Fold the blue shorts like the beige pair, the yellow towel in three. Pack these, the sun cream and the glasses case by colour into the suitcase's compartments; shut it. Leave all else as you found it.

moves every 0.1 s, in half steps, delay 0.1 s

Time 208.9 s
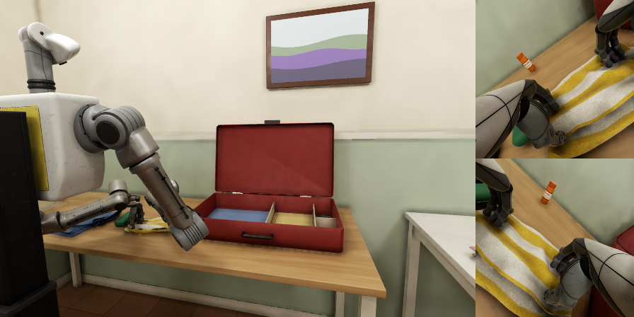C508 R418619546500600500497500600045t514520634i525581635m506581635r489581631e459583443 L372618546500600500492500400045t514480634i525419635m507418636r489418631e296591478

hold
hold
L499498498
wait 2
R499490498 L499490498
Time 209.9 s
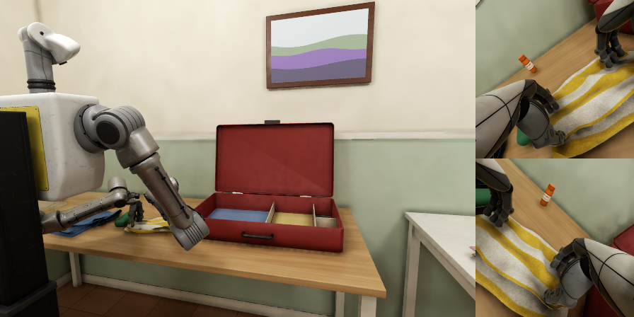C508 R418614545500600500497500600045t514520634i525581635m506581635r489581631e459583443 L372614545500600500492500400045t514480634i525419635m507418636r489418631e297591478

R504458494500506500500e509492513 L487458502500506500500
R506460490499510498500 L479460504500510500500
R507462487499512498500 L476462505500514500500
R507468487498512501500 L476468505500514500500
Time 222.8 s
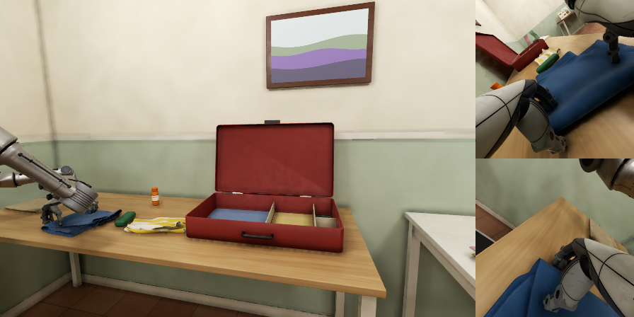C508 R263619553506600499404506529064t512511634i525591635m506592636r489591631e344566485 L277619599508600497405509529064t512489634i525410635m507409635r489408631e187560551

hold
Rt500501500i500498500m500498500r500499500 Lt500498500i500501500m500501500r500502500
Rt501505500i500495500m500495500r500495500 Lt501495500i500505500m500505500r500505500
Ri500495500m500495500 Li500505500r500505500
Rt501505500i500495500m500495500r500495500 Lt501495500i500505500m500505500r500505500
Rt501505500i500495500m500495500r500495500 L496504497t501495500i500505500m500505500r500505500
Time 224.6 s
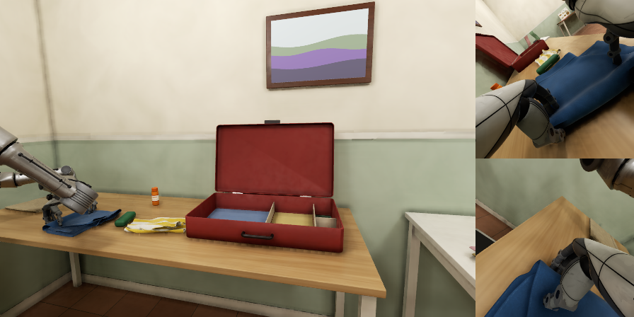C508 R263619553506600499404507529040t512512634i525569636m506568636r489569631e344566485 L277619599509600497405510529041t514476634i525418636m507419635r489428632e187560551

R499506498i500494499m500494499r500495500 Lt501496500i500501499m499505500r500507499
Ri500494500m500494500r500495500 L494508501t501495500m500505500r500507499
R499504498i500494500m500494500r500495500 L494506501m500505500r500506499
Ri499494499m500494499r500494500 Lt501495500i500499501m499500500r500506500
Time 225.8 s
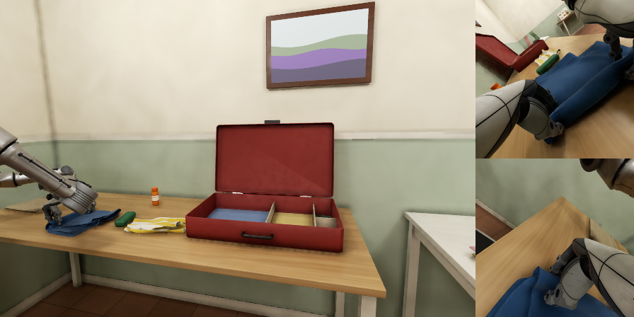C508 R263619553507600499404507529013t514521634i524549633m506552634r489553632e344566486 L277619599509600497405509529030t516465635i525418636m506421635r489439632e187560551

R498506496t504539487m499490496r500494497 Lt504466484i498520495m500510497
Rt505541486 Lt504466483i498521494m500510497r500496500
R498506496t505542485 Lt502478488i499516496m500508498r500502499
R498506496t505543485 Lt501481490r500505499
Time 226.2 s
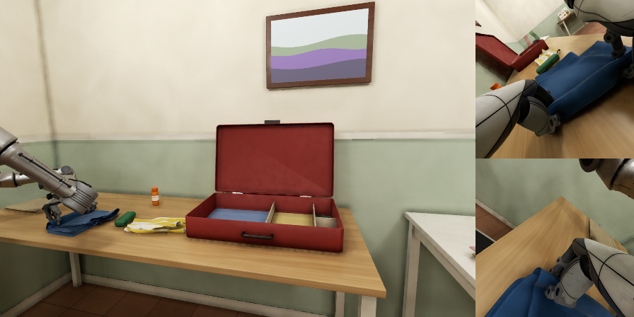C508 R263619553507600499404507529007t514524634i524546633m508548633r489551631e344566486 L277619599509600497405509529005t519447629i524426634m506425634r489426631e187560551

Rt505543485 Lt501481489r500504499
R496506497t505543484 Lt501480489i498517495m500508498
R496504497t505543484 L496506500t502479488r500503500
Rt505542484 L496508500t502479488
Rt505542484 Lt502479488
Rt505542484 Lt502479488r500504499
Rt505542484 Lt502479488r500503499
Rt505542484 Lt502479488
Rt505542484 L494506501t502479488
Rt505542484 Lt502479488r500503499
Rt505542484 Lt502479488
Rt505542484 L496508500t502479488
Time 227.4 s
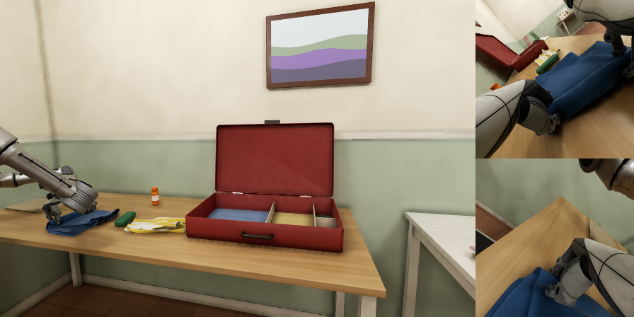C508 R263618553506600499404506529006t514525634i524547633m508549634r489551631e344566486 L277619599509600497405509529004t519446629i524426634m506426634r489430630e187560551

Rt505542484 Lt502479488
Rt505542484 Lt502479488
Rt505542484 Lt502479488
Rt505542484 Lt502479488
Rt505542484 Lt502479488
Rt505542484 Lt502479488
Rt505542484 Lt502479488
Rt505542484 Lt502479488
Rt505542484 Lt502479488
R498500496t505542484 L496502500t502479488
R498492496499500503500t505542484 L496494500502498504500t502479488
R499482498t505542484 L496484500t502479488
R499474498499498503500t505542484 L497476499502498504500t502479488
R501468497t505542484 L501468497t502479488i499518495m500508498
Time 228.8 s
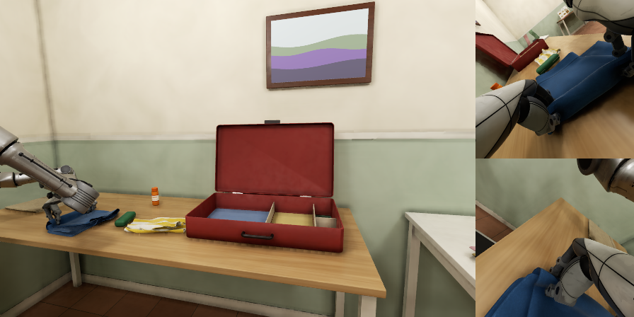C508 R264617553506600498404506529006t514526634i524547633m508549634r488551631e345565486 L277618599508600498405508529004t519446629i524426634m506426634r489430630e186560551

R503466496501500502500t505542484i495484491 L503464496499498503500t502479488
R504464496t505542484 L504462498499498503500t502479488
R506462495t505541484 L505462497t502479488
R507462496t505541484 L509460496501500502500t502478488
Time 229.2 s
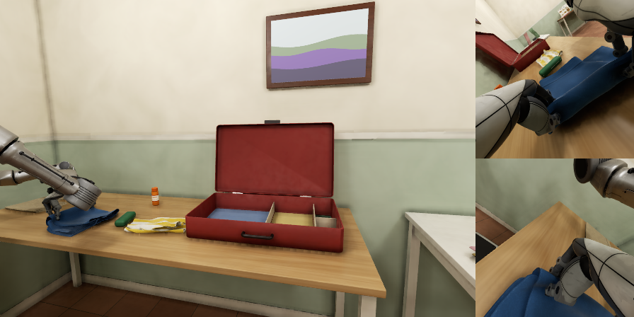C508 R264611553504600499404505528006t515526634i524547633m508549634r488551631e347563486 L277612599506600498404506528003t519446629i525427634m507427634r489430630e186558553

R509462496t505541484 L509460496t502478488
R511462495t505541484 L512462496501500502500t502478488
R513466494t505541484 L513466494t502478487i498518494m500509497
R513470494t505541484 L514468493t502478487
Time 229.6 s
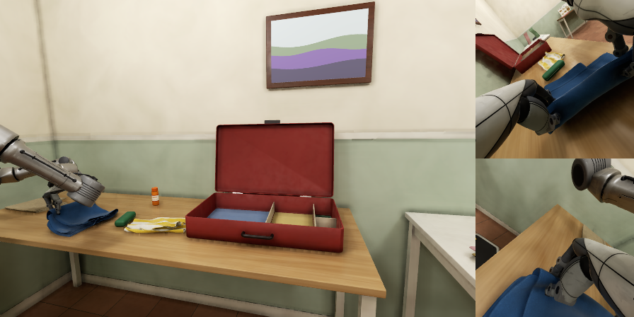C508 R266603553504600499404504528006t515526634i524547633m508549634r488551631e350559487 L279605598505600498404505528003t519446630i525426635m507427634r489430630e186556554

R513472494t505541484 L513472494t502478487
R511476495t505541484 L512476496t502478487
R506482495t505541484 L509480496t502478487
R503490496t505541484 Lt502478487
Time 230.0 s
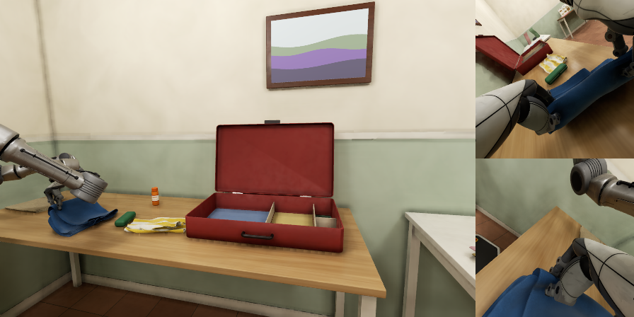C508 R269597552504600499404504528006t515526634i524547633m508550634r488551631e354556487 L283598597504600498404505528003t519446630i525426635m507427634r489430630e188554556

R501494497t505541484 L499494498t502478487
Rt505541484 Lt502478487
Rt505541484 Lt502478487
Rt505541484 Lt502478487
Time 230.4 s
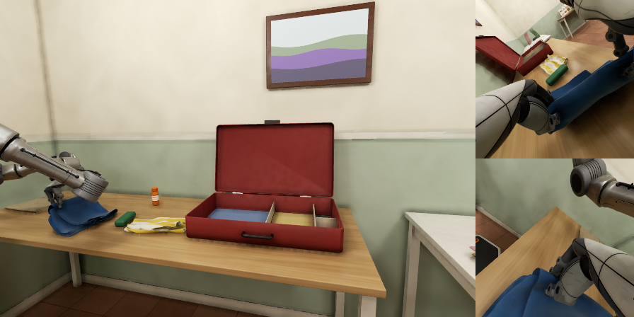C508 R270596551504600499404504528006t515526634i524547633m508550634r488551631e354555487 L283597597504600498404505528003t519446630i525426635m507427634r489430630e188554556

R499496498t505541484 L501494497t502478487
R504488496t505541484 L504488496t502478487
R509480496t505541484 L511478495t502478487
R513474494t505541484 L514472493t502478487
R514470493t505541484 L517468494t502478487
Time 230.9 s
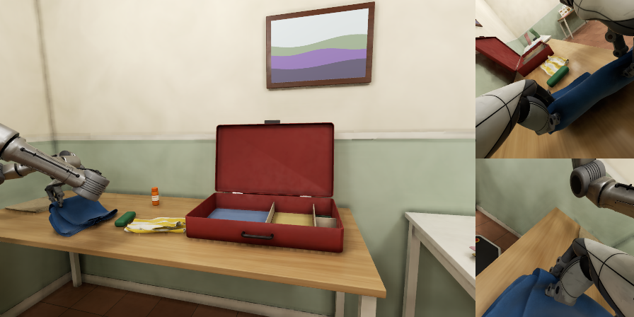C508 R271594551504600499404505528006t515526634i524547633m508550634r488551631e355554487 L285595597504600498404505528003t519446630i525426635m507427634r489430630e189553556

R516466492t505541484 L517464494t502478487
R519462493t505541484 L519460493t502478487
R519456493t505541484 L520456490502502499500t502478487
R521454492499500498500t505541484 L520452490t502478487
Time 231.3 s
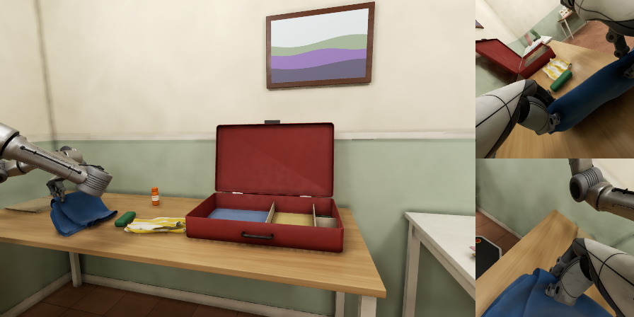C508 R275587550504600499404504528006t515526634i524547633m508550634r488551631e359550486 L289588595504600498404505528003t519446630i525426635m507427634r489430630e192550558

R521450492t505541484 L522450491t502478487
R522448491t505541484 L522446491t502478487
R522444491t505541484 L522444491t502478487
R522442491t505541484 L522440491t502478487
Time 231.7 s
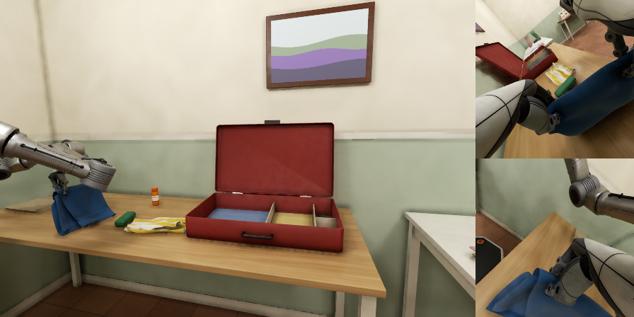C508 R281576548505600499404505528006t515527634i524547633m508550634r488551631e364543486 L294577594504600499404505528003t519446630i525426635m507427634r489430630e195546560

R522440491t505541484e518468500 L524438490t502478487
R522440491t505541484e518466500 L524436490t502478487e518452522
R522440491t505541484 L522438491t502478487e513446525
R521438492t505541484 L519436493t502478487e515448521
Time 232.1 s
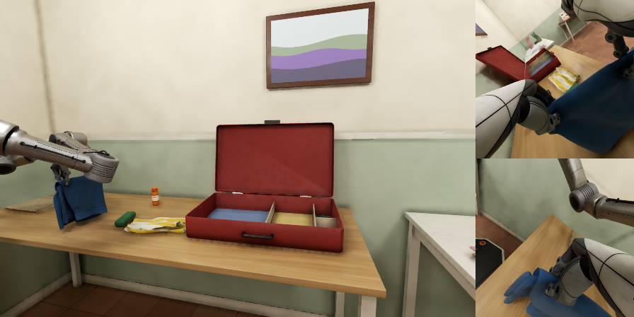C508 R285566547505600499404505528006t515527634i524547633m508550634r488551631e368536485 L299567592504600499404505529003t519446630i525426635m507427634r489430630e199539563

R516438492t505541484 L514438493t502478487
R511438495t505541484 L511438495t502478487
R504440496t505541484 L506440495t502478487
R503442496t505541484 L503442496t502478487
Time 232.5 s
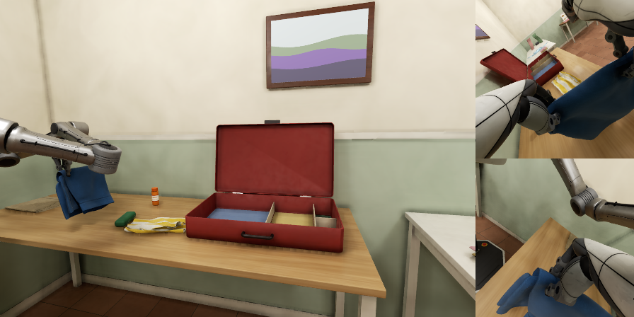C508 R289552546505600499404505528006t515527634i524547633m508550634r488551631e372527485 L303553591504600499404504528003t519446630i525426635m507427634r489430630e202531566

R501444497t505541484 L501444497t502478487
R501448497t505541484 L501446497t502478487
R501450497t505541484 L501448497t502478487
R500454496t505541484 L499454498t502478487
